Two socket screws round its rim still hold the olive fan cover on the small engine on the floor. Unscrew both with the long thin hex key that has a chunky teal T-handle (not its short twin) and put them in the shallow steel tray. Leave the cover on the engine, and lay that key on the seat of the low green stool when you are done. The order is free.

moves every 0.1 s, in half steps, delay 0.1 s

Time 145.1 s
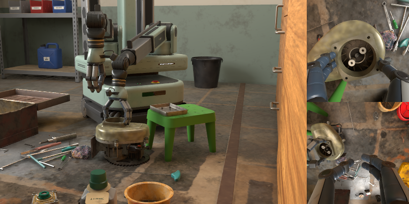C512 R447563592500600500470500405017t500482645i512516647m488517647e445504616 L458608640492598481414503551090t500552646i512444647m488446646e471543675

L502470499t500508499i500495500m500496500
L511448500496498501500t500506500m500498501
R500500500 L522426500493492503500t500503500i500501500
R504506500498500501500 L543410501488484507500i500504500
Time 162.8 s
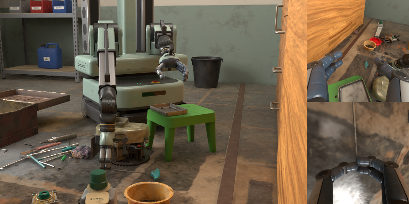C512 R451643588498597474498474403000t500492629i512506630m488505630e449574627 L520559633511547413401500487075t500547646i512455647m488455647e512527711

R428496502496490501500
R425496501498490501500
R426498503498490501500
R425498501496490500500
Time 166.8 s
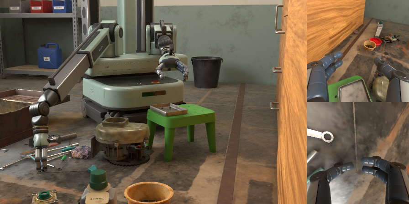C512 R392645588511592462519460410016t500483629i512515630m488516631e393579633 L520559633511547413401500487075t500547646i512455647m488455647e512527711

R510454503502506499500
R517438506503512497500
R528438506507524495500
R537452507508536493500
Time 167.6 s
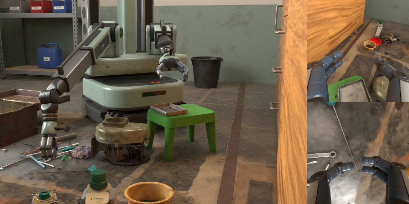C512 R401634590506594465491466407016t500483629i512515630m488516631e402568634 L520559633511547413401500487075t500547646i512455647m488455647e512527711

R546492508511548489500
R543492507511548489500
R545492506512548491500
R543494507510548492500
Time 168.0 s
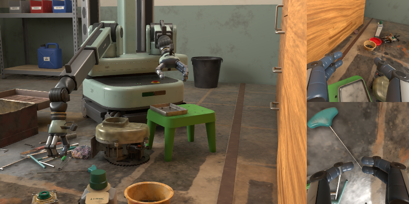C512 R409632592502595470460473412016t500483629i512515630m488516631e412565633 L520559633511547413401500487075t500547646i512455647m488455647e512527711

R546494508510548492500
R544494509511548489500
R546494508511548489500
R544494509511548489500
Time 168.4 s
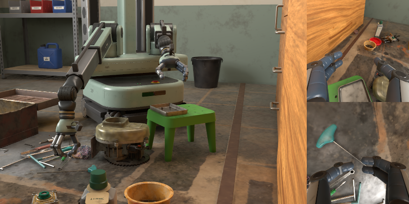C512 R416632593499597476437481425016t500483629i512515630m488516631e419564631 L520559633511547413401500487075t500547646i512455647m488455647e512527711

R545492506512548491500
R543492507510548492500
R543492507510548492500
R545492506509546490500
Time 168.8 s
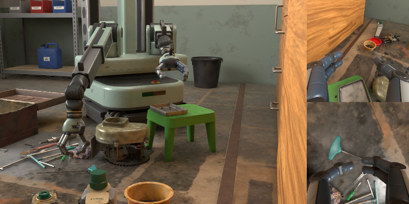C512 R423631594499598482418489444016t500483629i512515630m488516631e426563629 L520559633511547413401500487075t500547646i512455647m488455647e512527711

R543492507511546489500
R543494507511546489500
R541494508512544491500
R537496507510540492500
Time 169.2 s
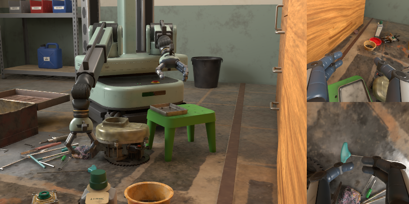C512 R430630596500599488406496467016t500483629i512515630m488516631e431562627 L520559633511547413401500487075t500547646i512455647m488455647e512527711

R527496504506530493500
R519496504505520496500
hold
R504496500502506499500
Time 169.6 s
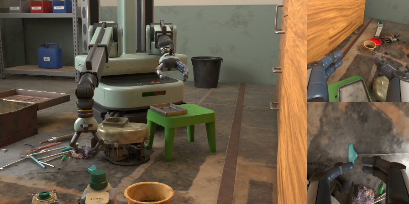C512 R434630597502600491402500481016t500483629i512515630m488516631e434561626 L520559633511547413401500487075t500547646i512455647m488455647e512527711

R502498499500502500500
hold
R500498500
hold
Rt500498503i500503503m500502502
Rt500487512i500515512m500514511
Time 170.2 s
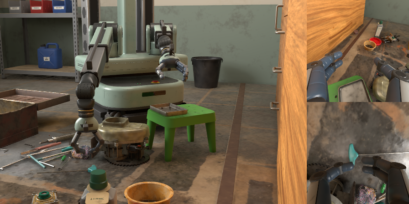C512 R434630597502600491402500482016t500483629i512515630m488516631e434561626 L520559633511547413401500487075t500547646i512455647m488455647e512527711

Rt500465518i500536518m500535518
Rt500455513i500547513m500547513
Rt500460505i500542504m500542504
Rt500477499
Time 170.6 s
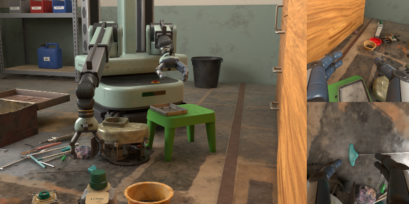C512 R434630597502600491402500482107t500438648i512563649m488562649e434561626 L520559633511547413401500487075t500547646i512455647m488455647e512527711

Rt500487498i500511498m500512498
Rt500494498i500504499
hold
Rt500511500i500489500m500488500 L500498500501500502500t500489500i500512500m500512500
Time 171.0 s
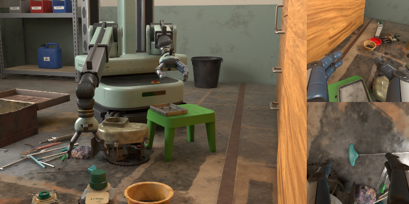C512 R434630597502600491402500482126t500426646i512573647m488574647e434561626 L520559633511547413401500487075t500547646i512455647m488455647e512527711

R501500502t500512500 L497498503500502506500
R503502501t500511499i500490499m500489499 L494500507501502513500t500489500i500512500m500512500
R504504500t500507499i500491499m500490499 L491502510502504521500t500497499i500502499m500502499
R507506502t500506500i500490500m500489500 L488506513503506531500t500487497i500510498m500510498
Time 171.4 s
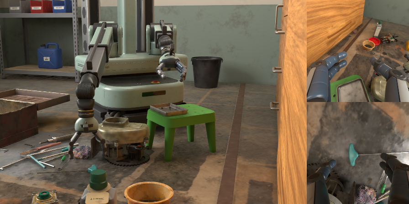C512 R435630597502600491402500482105t500438646i512561647m488561647e434561626 L519559633508548413401496488052t500536646i512467647m488466647e513527711

R507508502t500506500i500489500m500488500 L483506517504510539500t500496499i500503499m500503499
R508512503t500506500i500488500m500488500 L482506520506510543500t500486497i500511498m500511498
R510514503t500507500i500489500m500488500 L478506521505512545500t500501501i500499501m500499501
R511514502t500507500i500488500m500488500 L480506521505512545500t500492499i500506500m500506500
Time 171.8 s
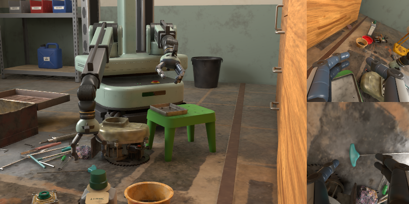C512 R436632597502600491402500482081t500447646i512546647m488544647e435563626 L515561636492551414404472493033t500525644i512474645m488474645e518527714

R511514502500502500500t500508500i500488500m500489500 L478506521505512545500t500506502i500497502m500497502
R510514503t500509500i500495500m500495500 L480506521505510545500t500505501m500498501
R510516503t500509500i500495500m500495500 L478506521505510547500i500496501
R508516503t500509500i500496500 L478508521505512547500m500498500
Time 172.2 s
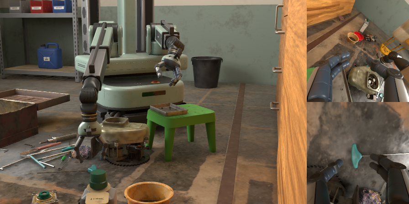C512 R438635597501600492402500482062t500457646i512536647m488535647e436566626 L511562640474548416414449497040t500529645i512472647m488472647e524529716

R507518502502500499500t500500499i500499500m500499500 L477508519505512547500
R505518502t500508499i500492499m500492499 L479508519503512546500
R504518500t500505500i500499500m500499500 L479508519505510545500
R504518500m500501500 L480508521505510545500
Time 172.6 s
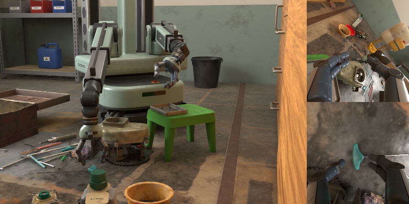C512 R439638598502600492402500482051t500463645i512531647m488531646e437568626 L508564643459542419428430501042t500530645i512471647m488471647e528533716

R504518500 L478508521505510547500
R503518501 L478508521505512547500
R500518500 L478510521505512547500
R500518500 L479510519505512545500
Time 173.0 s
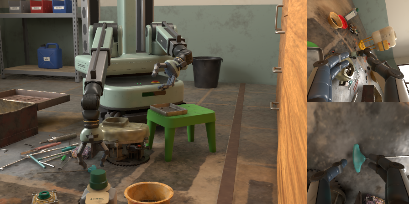C512 R439642598502600492402500482050t500466646i512533647m488533646e438571626 L503565647442530424452412502042t500530645i512471647m488471647e532540717

R500518500 L479510519505510545500
R500514500 L477510519505510545500
R500512500 L478510521505510545500
R500508500 L478510521504510544500
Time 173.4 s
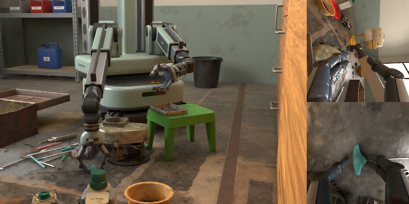C512 R439644598502600492402500482050t500466646i512533647m488533646e438574626 L500566650433517427473404502042t500530645i512471647m488471647e534547717

L481508518503510542500
R500502500 L484506515502508533500
L489504511503506525500
L492502507501504515500
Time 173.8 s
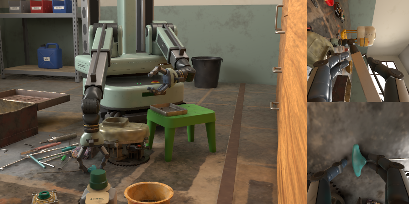C512 R439645598502600492402500482050t500466646i512533647m488533646e438575626 L496568653427502431496400501042t500530645i512471647m488471647e535556717

hold
R500502500500500500500 L498500501
hold
hold
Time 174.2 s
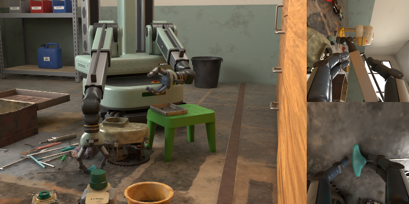C512 R439645598501600492402500483050t500466646i512533647m488533646e438575626 L496568653427500432499400500042t500530645i512471647m488471647e534557717

Rm500501501
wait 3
Rm500501501
hold
hold
Rt500505500i500495500m500495501
R500500500m500495500
Rt500505500i500495500m500495500
Rt500505500i500494500m500494500
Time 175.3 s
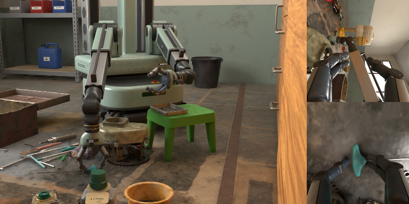C512 R439645598501600492402499483044t500469646i512529647m488532647e438575626 L496568653427500432499400500042t500530645i512471647m488471647e534557717

Rt500505500i500494500
Rt500505500i500494500
Rt500505500i500494500m500494500 L498500501
Rt500505500i500494500
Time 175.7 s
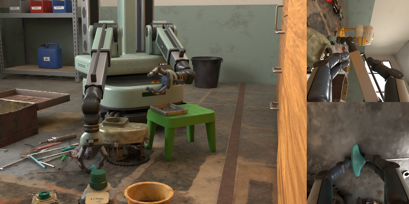C512 R439645598501600492402499482034t500475646i512522647m488531647e438574626 L496568653427500432499400500042t500530645i512471647m488471647e534557717

Rt500505500i500494500m500494500
Rt500500499i500499499m500493499 L500498500
Ri500500499
Rt500500499m500493499
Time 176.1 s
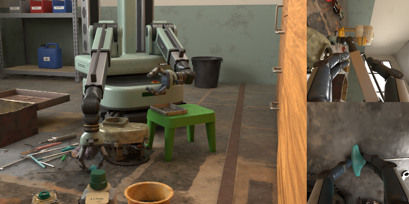C512 R439645598501600492402499482031t500477645i512521647m488528647e438574626 L496568653427500432499400500042t500530645i512471647m488471647e534558717

hold
Rt500500501m500494500
hold
Rm500494500
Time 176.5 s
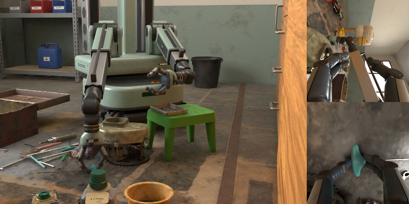C512 R439645598501600492402499482031t500476646i512521647m488527647e438574626 L496568653427500432499400500042t500530645i512471647m488471647e534557717

Rm500493499
Rt500500499
Rm500493499
Rm500494500
hold
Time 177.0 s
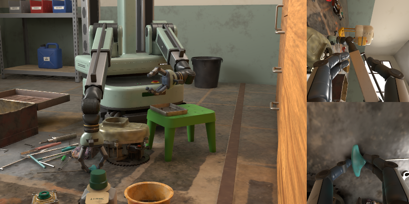C512 R439645598501600492402500482029t500476645i512521647m488523647e438574626 L496568653427500432499400500042t500530645i512471647m488471647e534557717

Rm500494500
Rm500493499
hold
Rm500492499
hold
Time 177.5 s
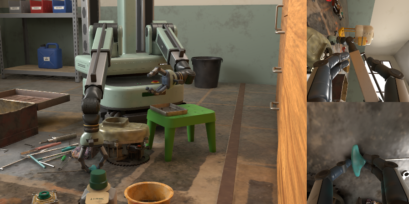C512 R439645598501600492402500482028t500476645i512521647m488521647e438574626 L496568653427500432499400500042t500530645i512471647m488471647e534557717

Rm500498499
Rt500506499i500495499m500494498
Rt500513496i500490497m500489496
Rt500517494i500487496m500485495
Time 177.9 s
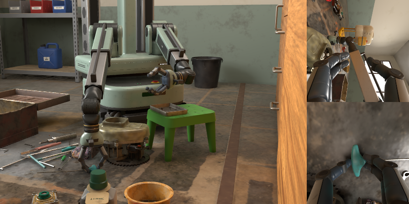C512 R439645598501600492402500482025t500477645i512519646m488520647e438574626 L496568653427500432499400500042t500530645i512471647m488471647e534558717

hold
Ri500487495m500485495
hold
hold
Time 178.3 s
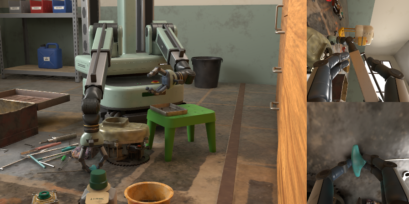C512 R439645598501600492402500482023t500479645i512518646m488519646e438575626 L496568653427500432499400500042t500530645i512471647m488471647e534557717

R501496502i500488496
R501490502
R500480500
R499470498
R499462498
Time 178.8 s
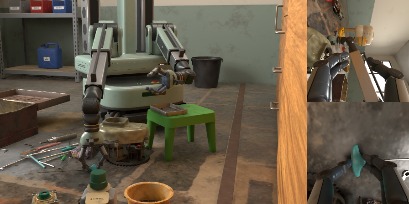C512 R439644598501600492402500482023t500478645i512518646m488518646e438573626 L496568653427500432499400500042t500530645i512471647m488471647e534557717

R500460500
R501470502
R500482500
hold
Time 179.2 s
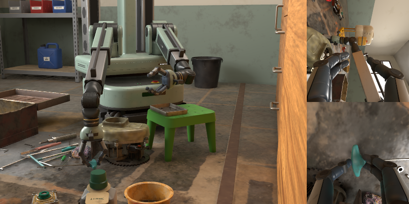C512 R439639598502600492402500482023t500478645i512518646m488518646e438569626 L496568653427500432499400500042t500530645i512471647m488471647e534557717

hold
hold
R500490500500502500500
R501478502500504500500
R501458502500510500500
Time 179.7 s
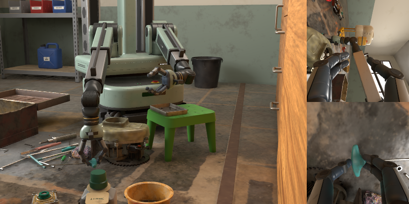C512 R439637598502600492401500483023t500478645i512518646m488518646e438567626 L496568653427500432499400500042t500530645i512471647m488471647e534557717

R501438504500516500500
R501412504500522500500
R501388504500528500500
R502376506500530500500
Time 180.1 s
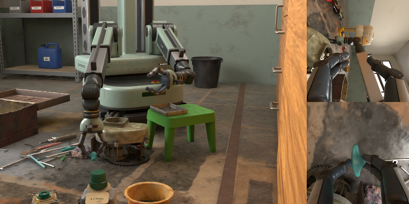C512 R439629598501600492400500490023t500478645i512518646m488518646e438560627 L496568653427500432499400500042t500530645i512471647m488471647e534557717

R502370506500532500500
R506370510500534500500
R512370515501536502500
R520376524501540502500
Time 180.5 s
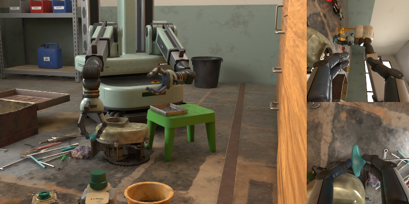C512 R440606599499600492401500511023t500478645i512518646m488518646e440538630 L496568653427500432499400500042t500530645i512471647m488471647e534558717

R530382533500542500500
R542392544500544500500
R550404553502546499500
R560418563502546499500
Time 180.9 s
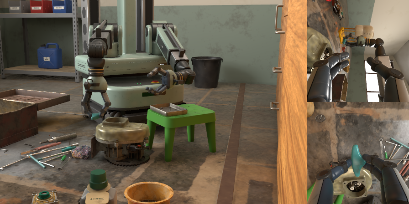C512 R445587605497600492406500534023t500478645i512518646m488518646e446523636 L496568653427500432499400500042t500530645i512471647m488471647e534558717

R567428569502546499500
R573436573500546500500
R573442573500546500500
R566450565500540500500
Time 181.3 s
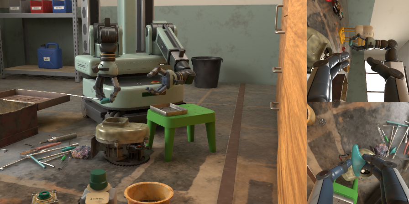C512 R456575616496600493418500558023t500478645i512518646m488518646e456514647 L496568653427500432499400500042t500530645i512471647m488471647e534558717

R556460556502534499500
R539470541502524499500
R525480527502516499500
R515488516
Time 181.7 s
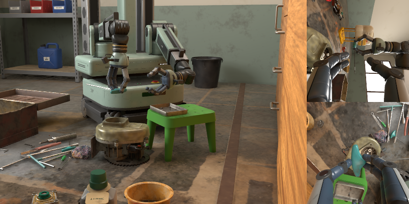C512 R464570625495600494430500571023t500478645i512518646m488518646e461510652 L496568653427500432499400500042t500530645i512471647m488471647e534558717

R507494506500504500500
hold
hold
hold
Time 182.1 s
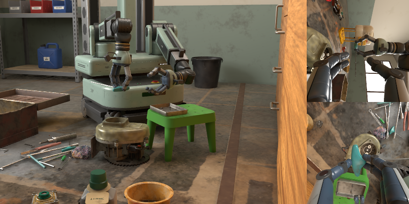C512 R465568627494600495432500574023t500478645i512518646m488518646e463509654 L496568653427500432499400500042t500530645i512471647m488471647e534557717

L497500497
L490500491
L481502484
L471504475
L460508462
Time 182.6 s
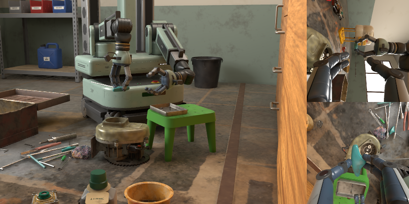C512 R465568626494600495432500574023t500478645i512518646m488518646e463509654 L494568652426500432499400500042t500530645i512471647m488471647e532558715

L448510454501500502500
L441510448
L439510446
L439506446
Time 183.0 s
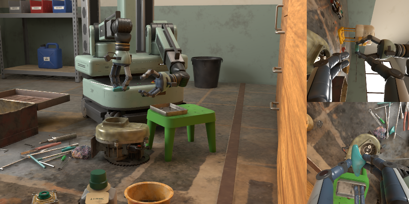C512 R465568626494600495432500574023t500478645i512518646m488518646e463509654 L487570645426500432500400500042t500530645i512471647m488471647e528560709

L439504446
L445502452
L455502460
L468500472
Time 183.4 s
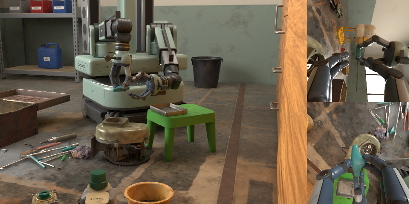C512 R465568626494600495432500574023t500478645i512518646m488518646e463509654 L477571636426500432500400500042t500530645i512471647m488471647e520561700

L478500481
hold
hold
hold
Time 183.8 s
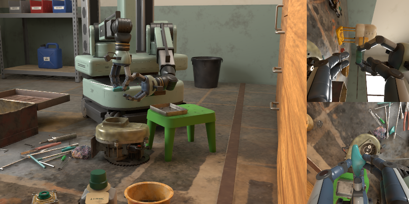C512 R465568626494600495432500574023t500478645i512518646m488518646e463509654 L472571632426500432500400500042t500530645i512471647m488471647e516562697

hold
L500496500t500496500i500506500m500505500
L500494500
Lt500496500i500506500m500505500
L500494500t500496500i500506500m500505500
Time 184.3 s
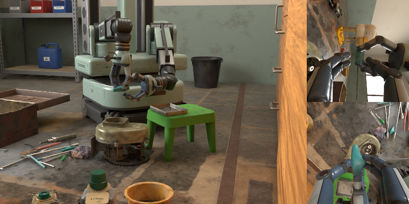C512 R465568626494600495432500574023t500478645i512518646m488518646e463509654 L472571632426500432500400500034t500526645i512476647m488475647e516561697

Lt500496500i500506500m500505500
Lt500496501i500506500m500505500
Lt500496501i500506500m500505500
Lt500495500i500506500m500505500
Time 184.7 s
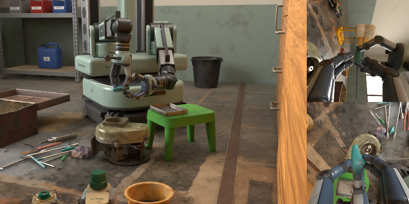C512 R465568626494600495432500574023t500478645i512518646m488518646e463509654 L472571632426500432500400500024t500522646i512482647m488480647e516561697

Lt500494500i500506500m500505500
Lt500494500i500506500m500505500
Lt500494500i500506500m500506500
Lt500494500i500501500m500506500
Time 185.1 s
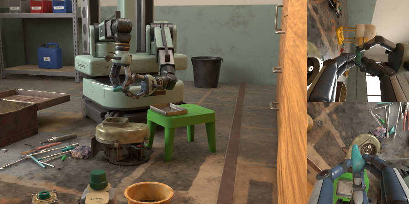C512 R465568626494600495432500574023t500478645i512518646m488518646e463509654 L472571632426500432500400500012t500516646i512488647m488486647e516561697

Lt500499500i500500499m500506500
Lm500506500
Lt500493497i500507497m500504498
Lt500484493i500513495m500508495
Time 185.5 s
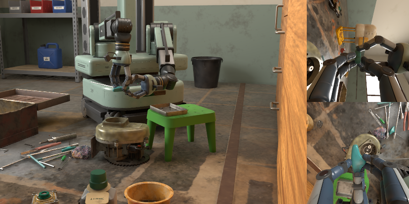C512 R465568626494600495432500574023t500478645i512518646m488518646e463509654 L472571632426500432500400500008t500514646i512488647m488491647e516561697

Lt500480491i500516494m500512494
Lt500482492
Rt500508497i500494498m500493498
Rt500499500i500499500m500499500 Lt500483491i500516493m500513494
